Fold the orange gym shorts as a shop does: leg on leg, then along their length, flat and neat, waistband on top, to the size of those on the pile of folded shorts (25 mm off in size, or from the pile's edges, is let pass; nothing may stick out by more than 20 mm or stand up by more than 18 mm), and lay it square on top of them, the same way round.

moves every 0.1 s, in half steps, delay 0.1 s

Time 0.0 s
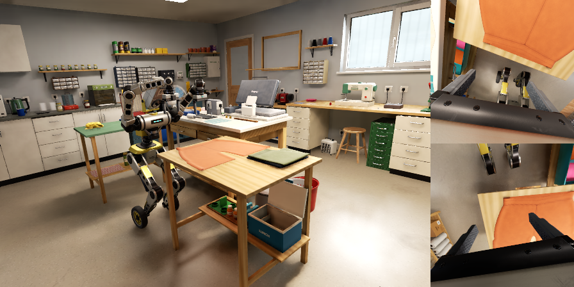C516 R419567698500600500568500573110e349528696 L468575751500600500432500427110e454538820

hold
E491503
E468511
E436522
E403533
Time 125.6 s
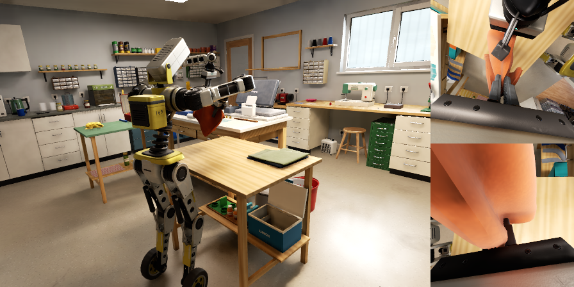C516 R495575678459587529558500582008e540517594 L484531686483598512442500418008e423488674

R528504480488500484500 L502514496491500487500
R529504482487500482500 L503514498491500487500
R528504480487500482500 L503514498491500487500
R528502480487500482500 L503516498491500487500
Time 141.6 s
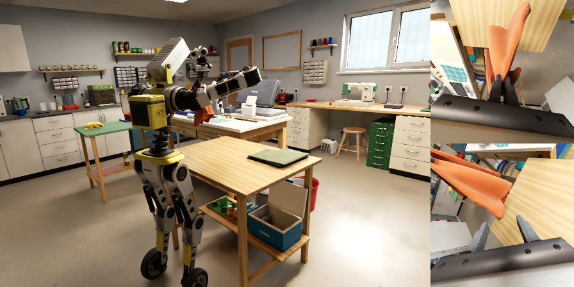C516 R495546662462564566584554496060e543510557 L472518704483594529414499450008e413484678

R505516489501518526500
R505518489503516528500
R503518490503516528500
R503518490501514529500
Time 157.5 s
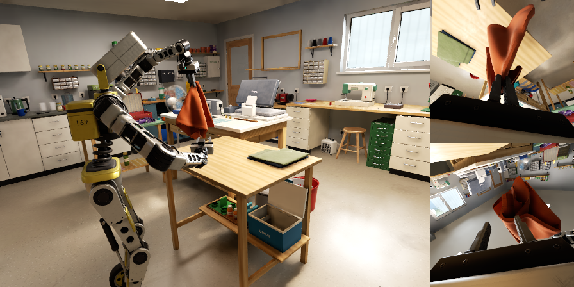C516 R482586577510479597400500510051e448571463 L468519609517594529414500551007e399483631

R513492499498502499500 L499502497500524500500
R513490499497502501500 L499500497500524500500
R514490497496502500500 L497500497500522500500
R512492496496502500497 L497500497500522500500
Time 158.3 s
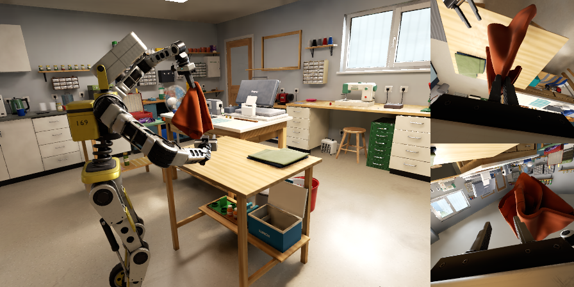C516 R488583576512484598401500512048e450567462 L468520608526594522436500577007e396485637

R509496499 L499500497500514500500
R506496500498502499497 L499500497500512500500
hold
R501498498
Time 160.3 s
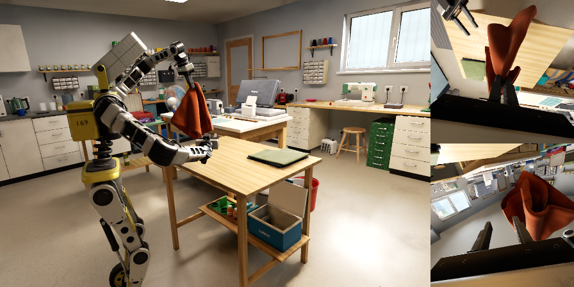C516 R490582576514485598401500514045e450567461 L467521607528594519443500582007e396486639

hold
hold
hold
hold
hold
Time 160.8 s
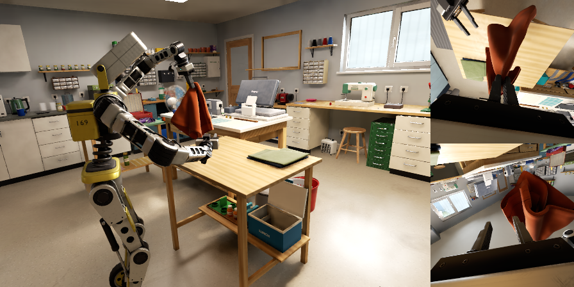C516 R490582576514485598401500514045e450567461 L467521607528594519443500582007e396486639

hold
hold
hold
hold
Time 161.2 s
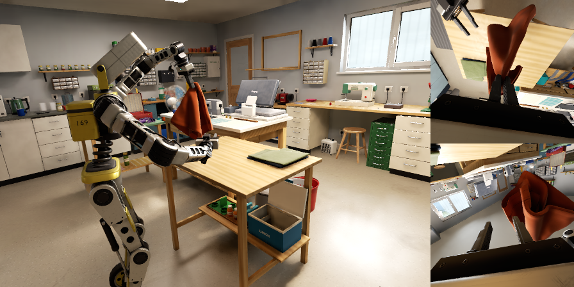C516 R490582576514485598401500514045e450567461 L467521607528594519443500582007e396486639

hold
hold
R500496511
R501494524
R503492536 L500498500500502500500
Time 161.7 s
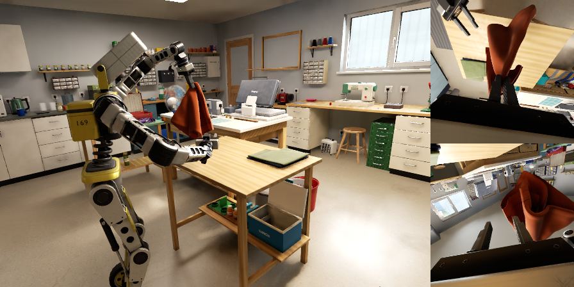C516 R490581578514485598401500514045e451567463 L467521607528594519443500582007e396486639

R502490539
R502488544
R504490546499500502500
R503490548
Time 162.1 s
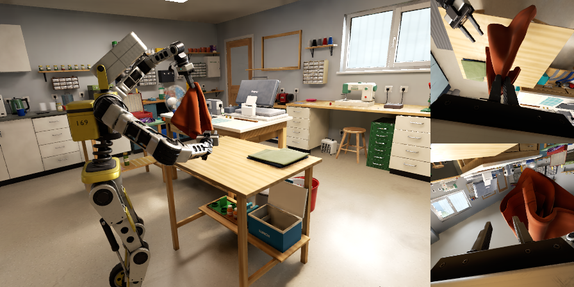C516 R490579587513485598401500514045e454569471 L467520607528594519444500583007e396486639

R503490548
R502488544
R502490539
R502492535500498500500
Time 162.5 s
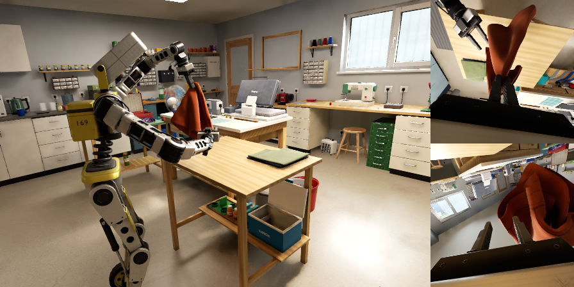C516 R491577597513485598401500514045e456570479 L467521607528594519444500583007e396486639

R502494529
R500496517
R500498504
hold
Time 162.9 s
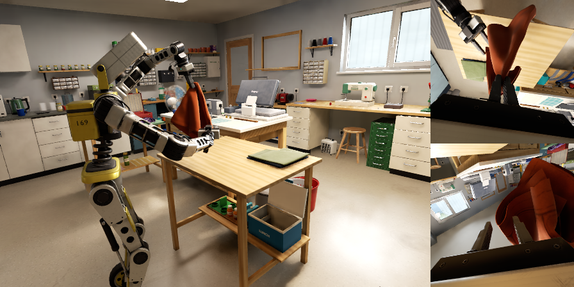C516 R491576602512485598401500513045e457569483 L467521607528594519444500583007e396486639

R501500498500500500480
R500500500
hold
hold
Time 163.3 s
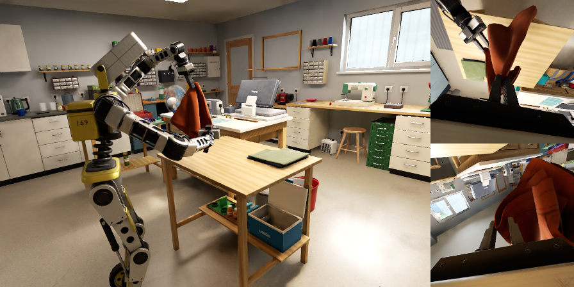C516 R491576602513485598401500513025e457569483 L467521607528594519444500583007e396486639

hold
hold
hold
hold
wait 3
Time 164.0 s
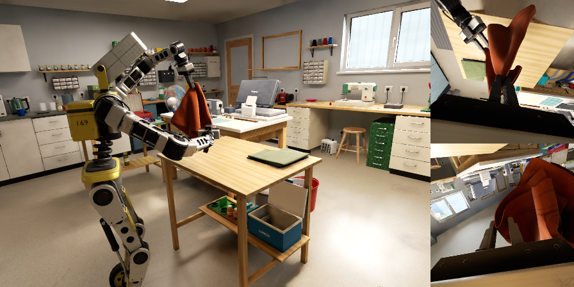C516 R491576602513485598401500513025e457569483 L467521607528594519444500583007e396486639

hold
hold
hold
hold
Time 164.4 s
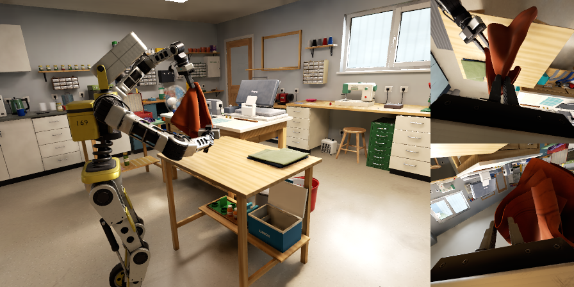C516 R491576602513485598401500513025e457569483 L467521607528594519444500583007e396486639

hold
hold
hold
hold
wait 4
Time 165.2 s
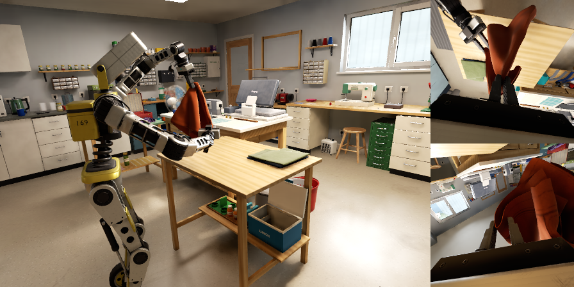C516 R491576602513485598401500513025e457569483 L467521607528594519444500583007e396486639

hold
hold
hold
hold
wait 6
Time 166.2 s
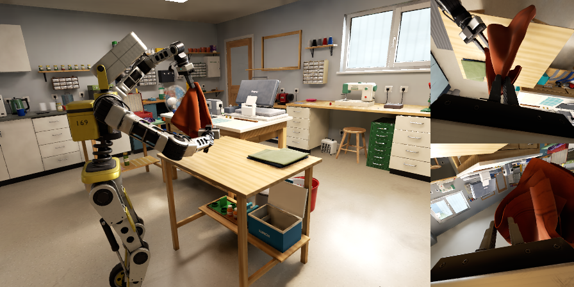C516 R491576602513485598401500513025e457569483 L467521607528594519444500583007e396486639

hold
hold
hold
hold
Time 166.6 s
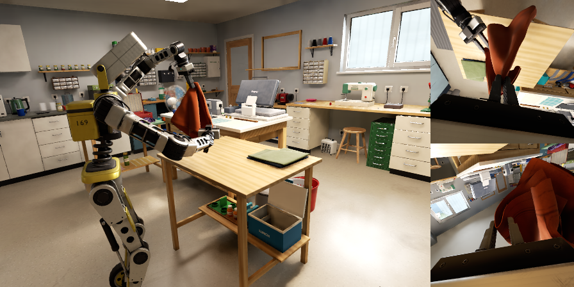C516 R491576602513485598401500513025e457569483 L467521607528594519444500583007e396486639

hold
hold
hold
hold
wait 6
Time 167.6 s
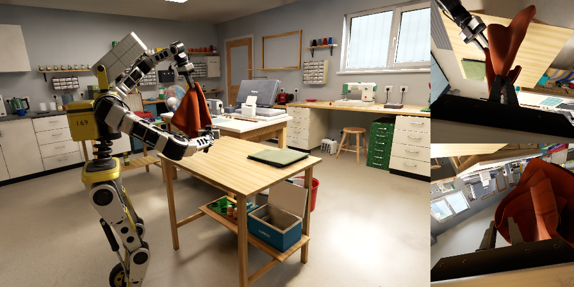C516 R491576602513485598401500513025e457569483 L467521607528594519444500583007e396486639

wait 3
R500498500500500500490
R500498500500500500490
R500500500500502500492
R500500500500502500492
R498500499500500500492
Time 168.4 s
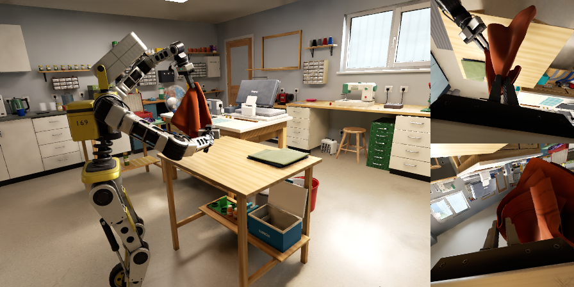C516 R491575602513485598401500513015e457570483 L467521607528594519444500583007e396486639

hold
hold
hold
hold
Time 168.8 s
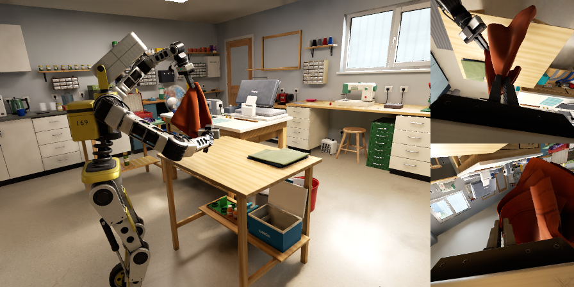C516 R491575602513485598401500513007e457570483 L467521607528594519444500583007e396486639

hold
hold
hold
hold
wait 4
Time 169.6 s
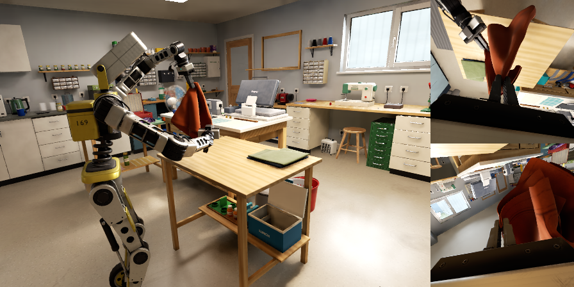C516 R491575602513485598401500513007e457570483 L467521607528594519444500583007e396486639

hold
hold
hold
hold
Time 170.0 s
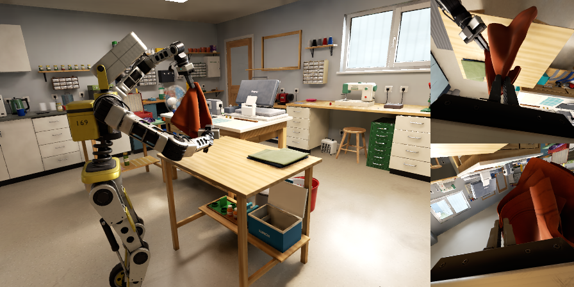C516 R491575602513485598401500513007e457570483 L467521607528594519444500583007e396486639

hold
hold
hold
hold
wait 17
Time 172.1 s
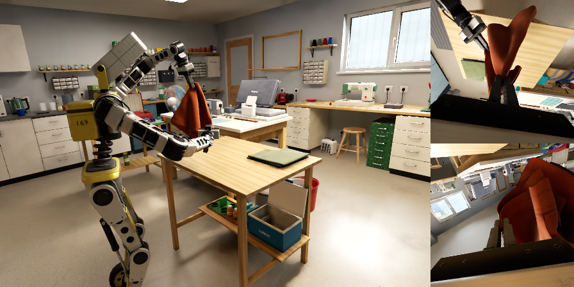C516 R491575602513485598401500513007e457570483 L467521607528594519444500583007e396486639

hold
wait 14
R501500496 L498500499501500498500
R505498493496498499500
R506496490493496497500 L496500499501500498500
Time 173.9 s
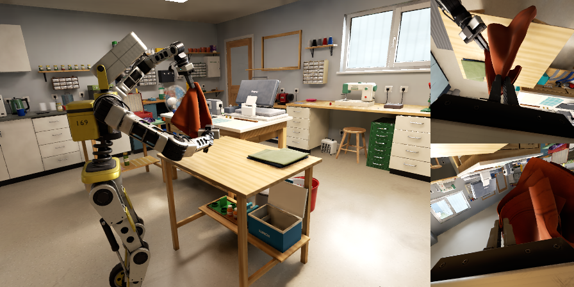C516 R491576602513486598401500513007e458569482 L467521607529594519444500583007e396486639

R508494484493496497500 L497502497501498498500
R510492480491496496500 L497504497501498496500
R511490478487496495500 L495504496501500496500
R512488475485494494500 L495504496500500496500
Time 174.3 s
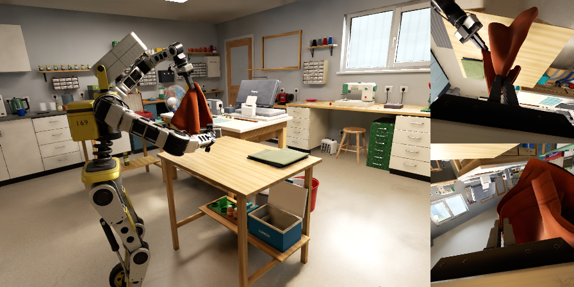C516 R494574598510492599401503510007e461560478 L467522606530593520443501582007e395486640

R513486471482494495500 L495504496500498494500
R515482467481492495500 L493506495502498494500
R516480465479492492500 L492508493502498494500
R514480465478492491500 L494508493500498494500
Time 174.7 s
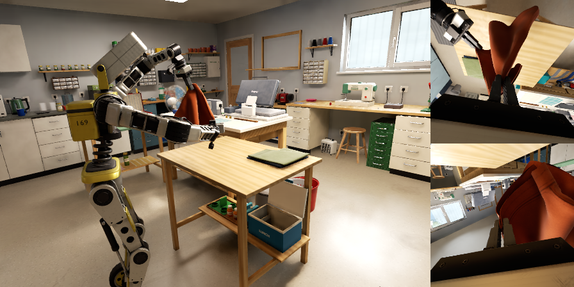C516 R497571591504506600400509504007e464545474 L465523605534592521442502582007e394486641

R511478466477492493500 L493508495500500494500
R513476466477492493500 L493508495500500494500
R510476468479490494500 L492508493500498494500e490492503
R510474469479492494500 L492508493502498494500
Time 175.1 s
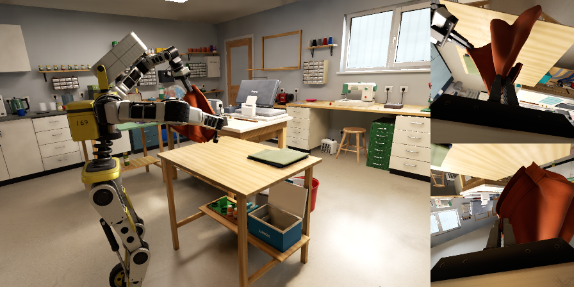C516 R499566584499523597401514496007e464528472 L464525604538590521442505581007e392486642

R507472471478492491500 L494508493502498494500
R507472471478492491500 L493508495500498494500
R507472471479492494500 L493508495501498492500
R504472472479492494500 L494508493501498492500
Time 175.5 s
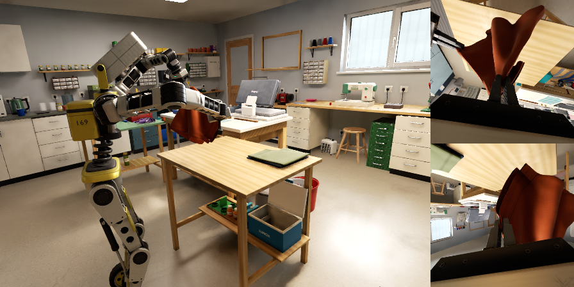C516 R501560577495539592403519487007e462514472 L463527603542588523441507580007e391485643

R504472472478492491500 L494508493500498494500
R504470474478492491500e488464504 L491508495500498494500
R501468475477490493500e489474500 L491508495502498494500
R499468474479492494500e490474503 L494508493502500494500
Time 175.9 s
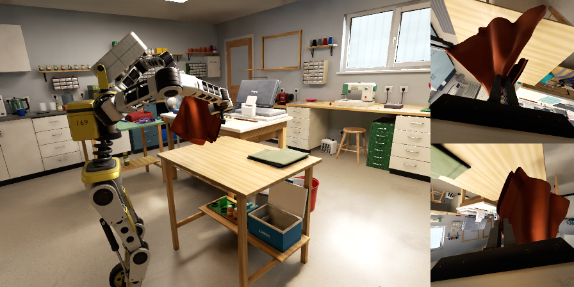C516 R502553571492554584405521478007e459506473 L461530602546586524440510579007e390485643

R499466476479492492500e490472505 L495508492500500494500
R496468477477492493500e492476505 L491508495500498494500
R497466480477492493500e493478508 L491506495503498493500
R495468479479492494500e492480510 L494508493501498492500
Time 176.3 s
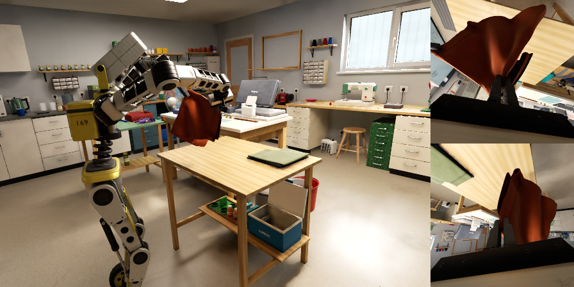C516 R502546565491568573408522468007e457500474 L460532600549583525440512579007e389484644

R495466481479492492500e492482510 L494508493500498494500
R492466482479492492500e496484511 L493508495500498494500
R491464484479492494500e495482513 L493508495500498494500
R489464483477492493500e493478519 L493510495502498494500
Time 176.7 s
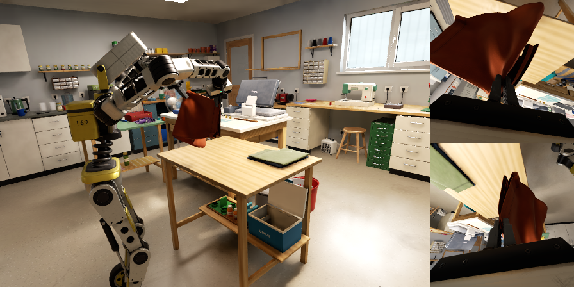C516 R500539561491579560411521459007e455496476 L458534599553580527439515578007e389484644

R489464485478490491500e489472522 L492510493502498494500
R486464486479490494500 L492508493500498494500
R485464488479492494500 L494508493500498494500
R483466489477492493500 L493508495500498494500
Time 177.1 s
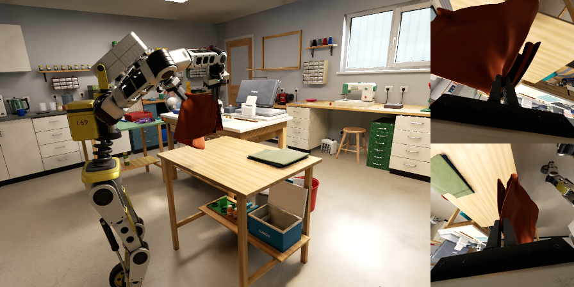C516 R498531557492589545415518450007e453490481 L457536597556578528438517577007e389484643

R482466491479492492500 L492508493502500494500
R484466492481492493500 L494506493502500494500
R484470492481494495500 L496506494500498494500
R485474494484494496500 L495506496500498496500
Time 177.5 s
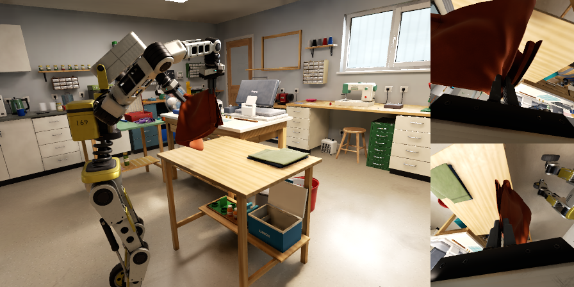C516 R494523555495595531419514443007e449484486 L456538596559575529439519577007e389483642

R485478499487494495500 L494506498501500496500
R488482498489496496500 L497504497501500496500
R490486498491498496500 L497502497
R494490500494498498500 L496502499501498498500
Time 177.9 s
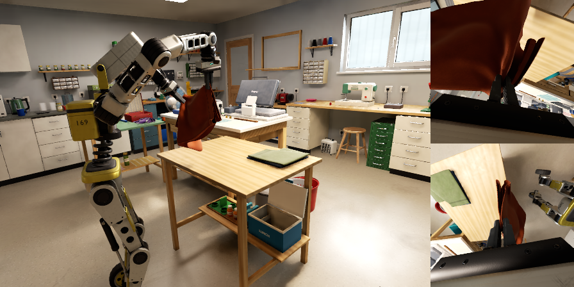C516 R491519555497598521422511439007e447481490 L455539595561573530439520576007e389483642

R496492500496498499500 L498502499
R496494499 L500500500501500498500
hold
hold
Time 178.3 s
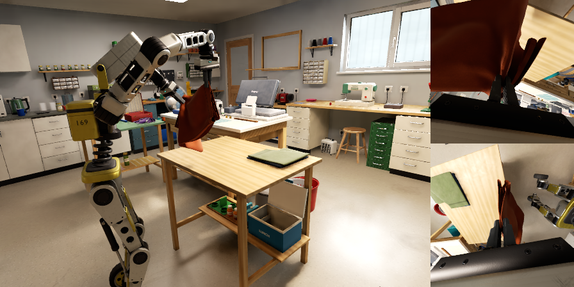C516 R490517554498598518422510438007e446481490 L455539595562572531438520576007e390483641

hold
hold
hold
hold
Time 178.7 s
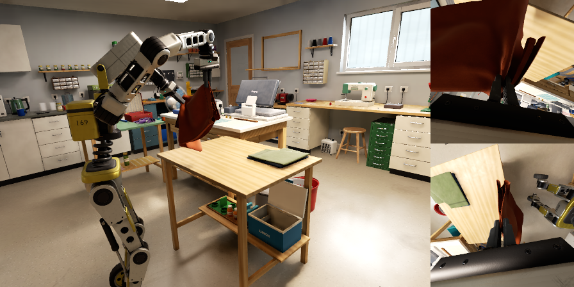C516 R490517554498598518422510438007e446481490 L455539595562572531438520576007e390483641

hold
hold
hold
hold
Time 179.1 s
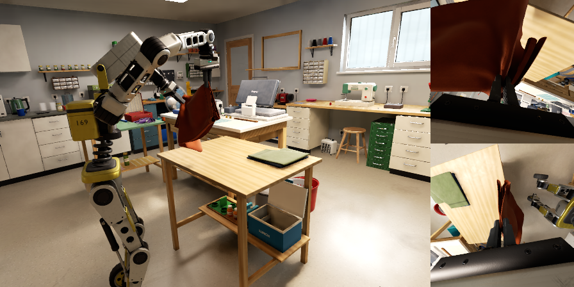C516 R490517554498598518422510438007e446481490 L455539595562572531438520576007e390483641

hold
hold
hold
hold
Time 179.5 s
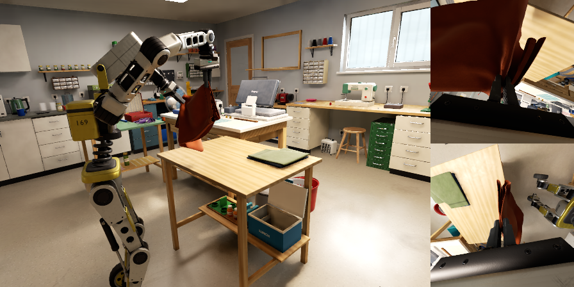C516 R490517554498598518422510438007e446481490 L455539595562572531438520576007e390483641

hold
hold
hold
hold
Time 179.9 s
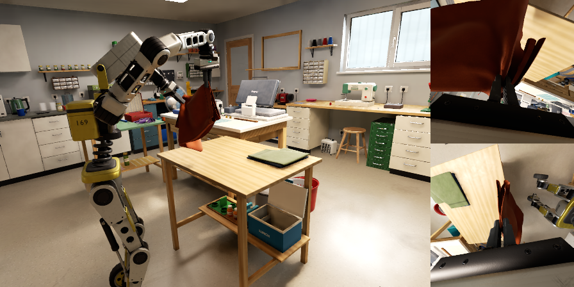C516 R490517554498598518422510438007e446481490 L455539595562572531438520576007e390483641

hold
hold
hold
hold
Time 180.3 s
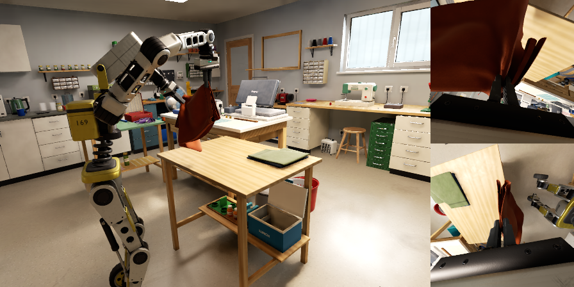C516 R490517554498598518422510438007e446481490 L455539595562572531438520576007e390483641

hold
hold
hold
hold
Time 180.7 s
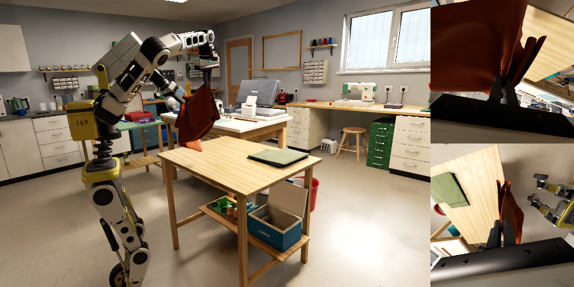C516 R490517554498598518422510438007e446481490 L455539595562572531438520576007e390483641

hold
hold
hold
hold
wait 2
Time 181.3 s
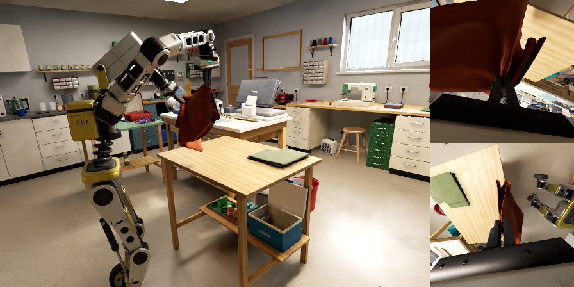C516 R490517554498598518422510438007e446481490 L455539595562572531438520576007e390483641

hold
hold
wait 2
R497500497497498501500 L495500496499500502500
R494502493 L490502492496500505500
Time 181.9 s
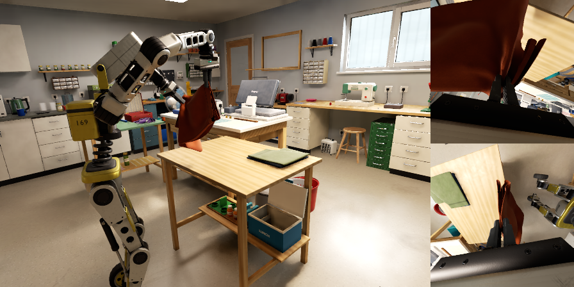C516 R490518554498598518423509437007e447481491 L454539595561573530438520576007e390483641

R488504491 L487504489495502507500
R484506487 L482504486497502507500
R479510483499500502500 L477506482496502509500
R477514481 L474508479495502513500e500494494
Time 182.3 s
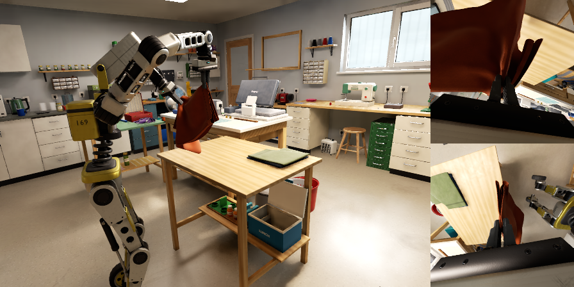C516 R487519551497599517423508437007e445480486 L450540592557577527438519576007e390483641

R477516481500500504500 L474512479494502515500e500496494
R476520480e503514465 L472514478495502513500
R479522483500500504500e506516468 L475516482497502514500
R484524485500500504500 L480518486498502512500
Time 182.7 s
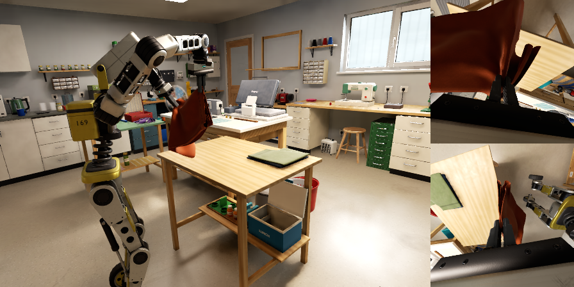C516 R482524547494598517423507437007e445482479 L445544587549584524437515576007e391483640

R489528489500500504500 L485520490496502509500
R490530492500500506500 L486522492497502507500
R492534493 L488524493499502508500
R494536493500500504500 L490528494499500508500
